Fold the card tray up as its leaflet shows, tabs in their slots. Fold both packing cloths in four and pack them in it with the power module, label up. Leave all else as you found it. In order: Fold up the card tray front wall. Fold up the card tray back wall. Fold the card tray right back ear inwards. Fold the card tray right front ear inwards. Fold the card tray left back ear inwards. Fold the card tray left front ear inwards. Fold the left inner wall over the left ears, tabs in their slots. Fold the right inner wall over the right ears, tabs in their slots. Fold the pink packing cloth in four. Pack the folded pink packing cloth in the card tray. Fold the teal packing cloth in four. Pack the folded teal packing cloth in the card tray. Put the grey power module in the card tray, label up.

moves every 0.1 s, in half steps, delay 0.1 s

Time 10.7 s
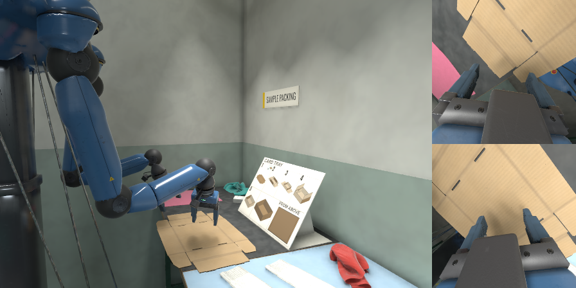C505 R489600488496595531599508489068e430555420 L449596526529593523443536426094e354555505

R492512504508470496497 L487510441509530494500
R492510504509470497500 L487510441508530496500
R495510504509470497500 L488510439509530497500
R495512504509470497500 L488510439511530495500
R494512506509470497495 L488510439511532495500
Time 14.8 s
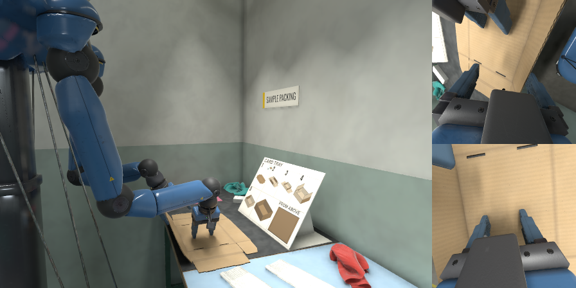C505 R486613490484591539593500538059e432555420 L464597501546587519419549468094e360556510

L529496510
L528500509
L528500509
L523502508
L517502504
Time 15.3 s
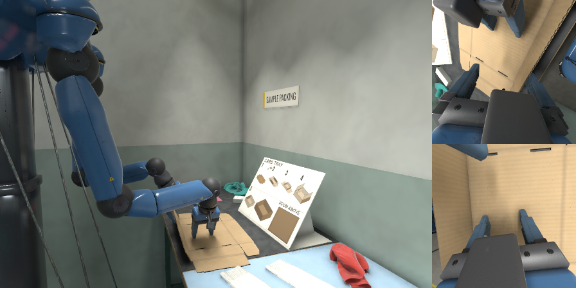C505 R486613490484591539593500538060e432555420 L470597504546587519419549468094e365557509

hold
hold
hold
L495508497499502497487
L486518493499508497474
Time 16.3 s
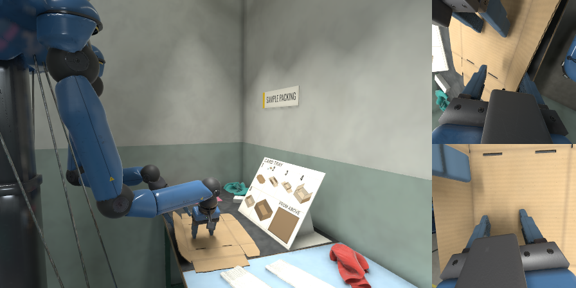C505 R486613490484591539593500538060e432555419 L465605501550586514418552477051e357556510

L483522493499510497500
L488514497499506497500
hold
L500500500
hold
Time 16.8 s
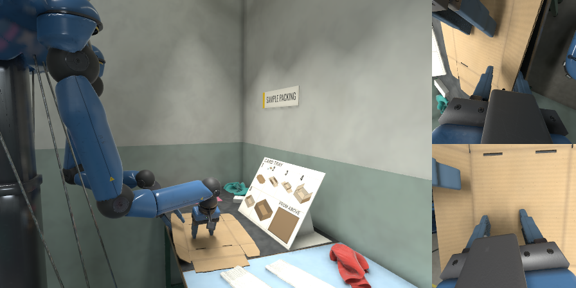C505 R486613490484591539593500538060e432555419 L462608501552585511417553481042e354555511

L503500499500500500493
L506506502
L509512501
L506510502
L506504502500500500493
hold
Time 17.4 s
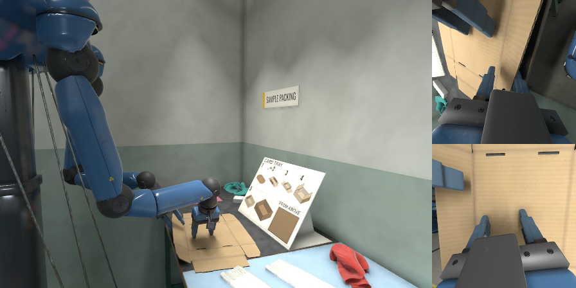C505 R486613490484591539593500538059e432555420 L462609501551585511417553481030e354555511

L506502499500500500493
hold
L506500499501500498493
hold
L506502499500500500494
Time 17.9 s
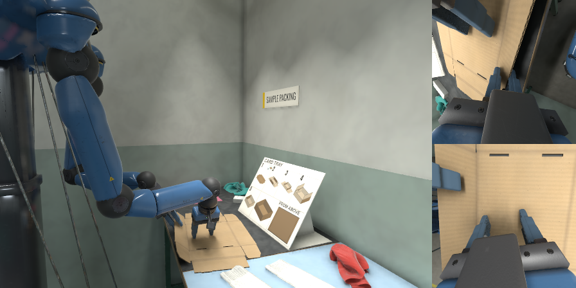C505 R486613490484591539593500538060e432555420 L462609501551585512417553482016e354555511

hold
L506502499498498499496
hold
L503506499499498502497
hold
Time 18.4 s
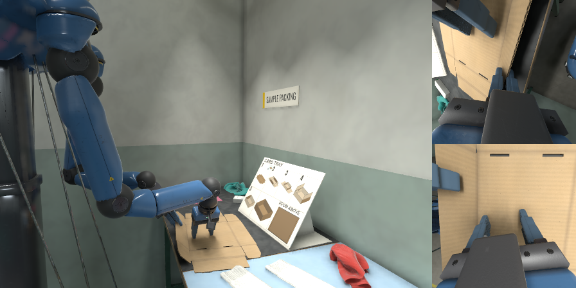C505 R486613490484591539593500538060e432555420 L463608501553584512418554482008e354555511

L500510500
hold
L500510500499498504497
hold
hold
hold
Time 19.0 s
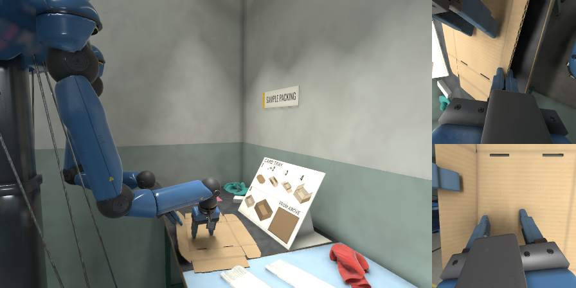C505 R486613490484591539593500538060e432555419 L463608501554584512418555483006e354555511

hold
R497492501
R499480502500500500503 L497512501497496508500
R504480505504500501500 L497512501495496518500
R509490508508500503504 L495510504491496528500
R511494509508500503500 L491510506490494534500
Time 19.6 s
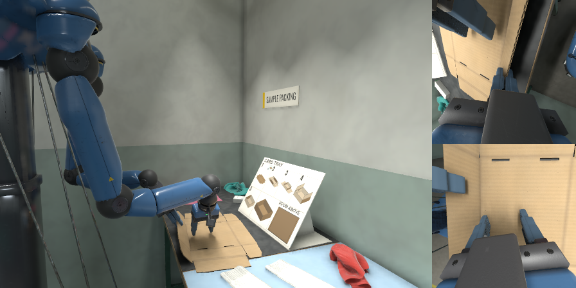C505 R487610491483589542593500538064e432555419 L464608501547588511414548481007e358556510

R511496509507500504500 L486512507490494537500
R511496509508502506500 L480512508490492537500
R509496511509502504504 L476512511488490536500
R507496512508500503500 L475514512488490536500
R509496511508500503500 L473516511487490537500
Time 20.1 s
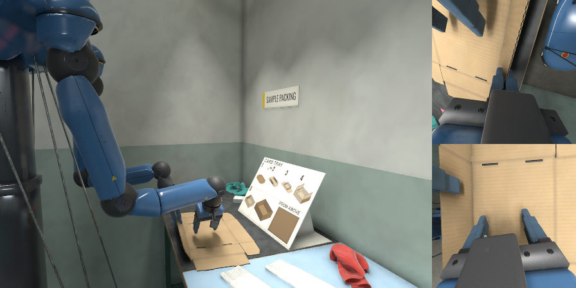C505 R489608493480585549593500537068e435554420 L461606503522597507406523474008e370557507

R511496509508500503500 L472516513487490537504
R511496509508500503500 L472518513485490538500
L472520513485490538500
R502500504502500501503 L471520512485490538500
L473522511485490538504
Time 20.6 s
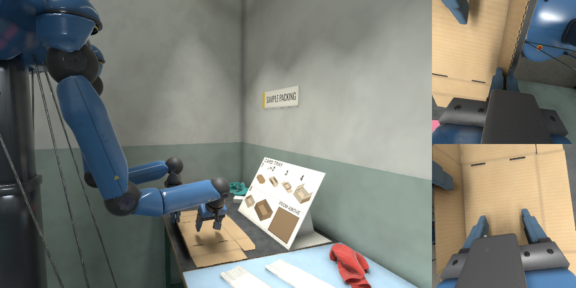C505 R491608495479582553593500537068e436554421 L457606506495600499406495467009e381557507

L477524509486492536500
L482526509487494534504
L484528506488494528500
L487530506493496517504
hold
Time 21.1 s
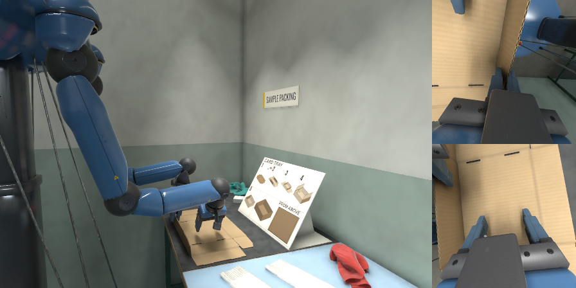C505 R491608495479582554593500537071e436554421 L457605507475596490410473466011e392556508

L482530505497496508500
hold
hold
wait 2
R501500506
R502502508
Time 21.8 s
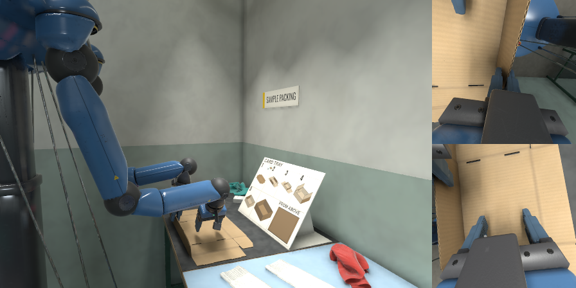C505 R491607495479582553593500537071e436554421 L457605507475596490410473466011e392556508

hold
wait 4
L483528503
hold
hold
R501496503 L483526503
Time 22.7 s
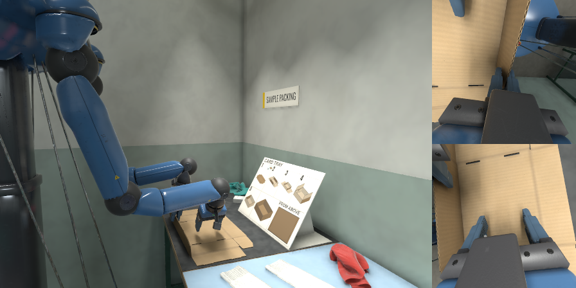C505 R491608495479582553593500537071e437554421 L457605507475596490410473466011e392556508

R501488503e500488500 L483516503e492490502
R501484503e502480501 L483508503e492482502
R501486503e502482501 L486506503e494484501
L490506501498498503504
R500500500 L493506500
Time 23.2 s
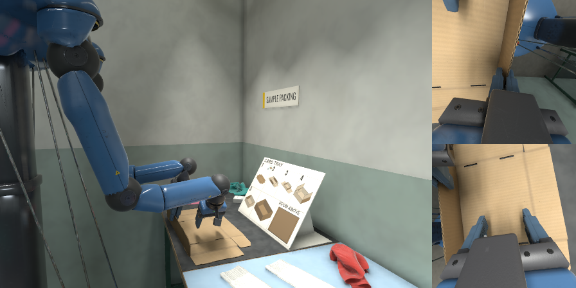C505 R491604496479582553593500537071e437551421 L455605507474596489411471464009e391553508

hold
L496506499498500503504
hold
L496506499501500503504
hold
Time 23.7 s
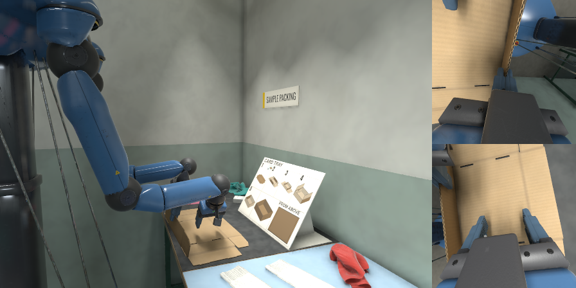C505 R491605496479582553593500537071e437551421 L455606507473596489411471464002e391553508

L496504499499500502504
hold
hold
L498504499501500498519
L498504499503500495540
L500502500504500493500
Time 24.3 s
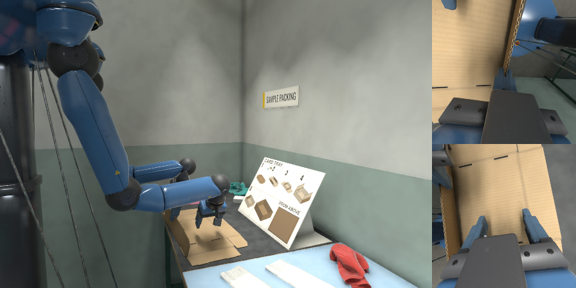C505 R491605496479582553593500537071e437551421 L455605507475596490411473464002e391553508

L502502501504500493540
L502502501504500493540
L502502501504500493540
L502500501504500491540
L502498501504500491540
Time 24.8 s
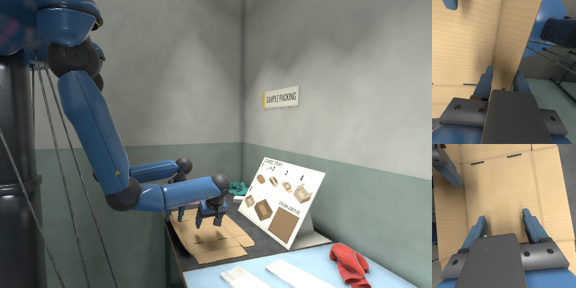C505 R491605496479582553593500537071e437551421 L456606508482598493409480463042e387554508

L500498500502500497540
L500498500501500498529
hold
hold
hold
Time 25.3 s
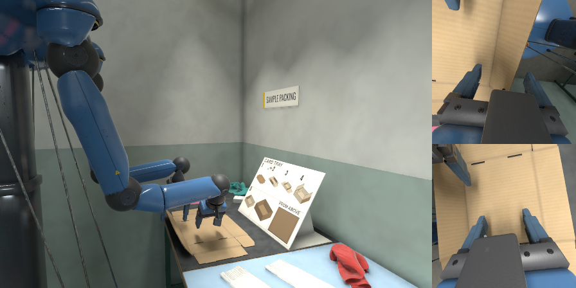C505 R491605496479582553593500537071e437551421 L456605508485599495408484463085e385554507

hold
R505512518 L504500501505500489500
R513526535 L509498501508502477503
R516530542 L509498501510502471500
R515528539 L509496501510502471505
R509520523 L509496501512502472500
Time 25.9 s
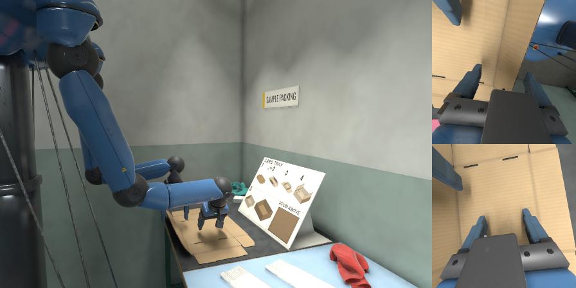C505 R493609502478582553593500537071e441549425 L457605508499600500407500463085e378554507

R503512507 L508496503512500472500
R500508500 L509494501510500471500
R501508498 L509492501510502471504
R501512498 L509494501512502472500
R501516498 L511496502510502473500
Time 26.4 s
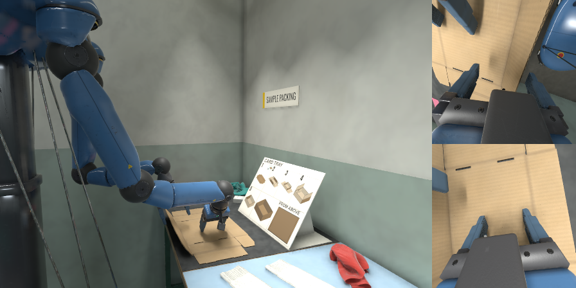C505 R494612505478582554593500537071e444547428 L460603508529595511411531467094e362554508

L509498501506500484500
hold
L504500501500500500500
hold
L502502501
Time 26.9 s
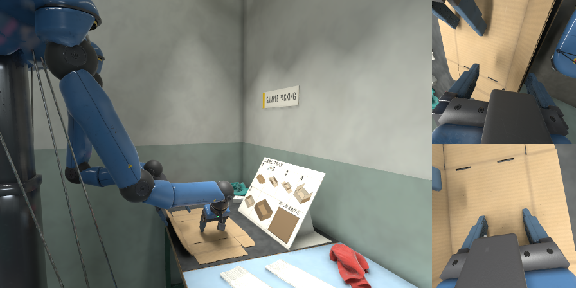C505 R494612505478581554593500537071e444547428 L461603508539591515415541468094e359553508

hold
L503500502
L509496504
L517490507
L523484508
L527486510499500502500
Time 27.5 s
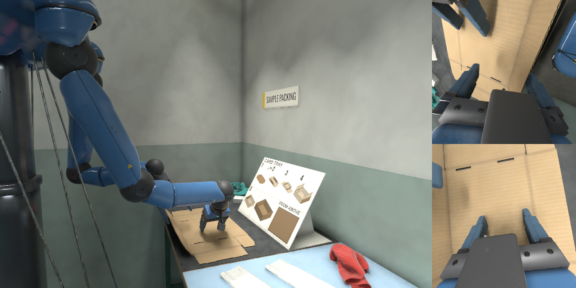C505 R494612505478581554593500537071e444547428 L463600509539591515415541468094e362554508

L528490512498500506500
L528496512496500509500
L531500511495500511500
L533504512495500511500
R498516499 L533506512496500509500
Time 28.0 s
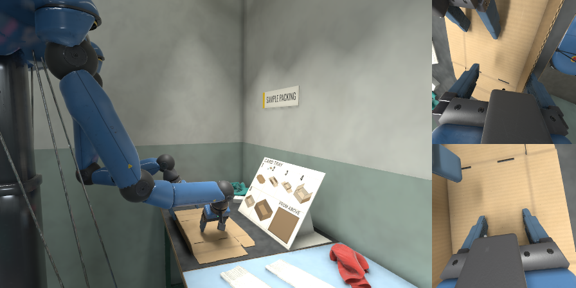C505 R495612505478581554593500537071e444547428 L470599512531595511411533467094e374555507

L531510511497500508500
L528514512498500511500
L528520512497498512500
L528524512495498511500
L525528509496500509500
